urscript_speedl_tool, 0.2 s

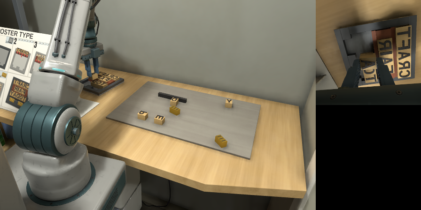R -276 434 1010, 1 100 0, 60 0 80, 29. Base. Camera 503, 1 51 86, 100 -2 0

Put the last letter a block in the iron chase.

speedl(in_tool([0.059, -0.017, 0.016, 0.01, 0.00, -0.25]), a=5)
rq_move(197)
set_base([0.000, 0.000, 0.00])
